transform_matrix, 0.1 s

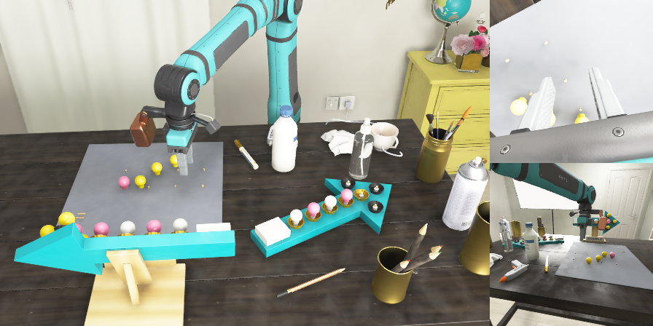R 688 -95 102, 0 1 -100, 98 18 0, 40. Camera 1551 369 834, -75 -27 -60, -33 94 0
matrix: -0.183 0.983 -0.001 0.688 0.983 0.183 0.010 -0.095 0.010 0.001 -1.000 0.102; gripper: 0.040

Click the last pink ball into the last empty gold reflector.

matrix: -0.182 0.983 0.000 0.703 0.983 0.182 0.001 -0.174 0.001 0.000 -1.000 0.095
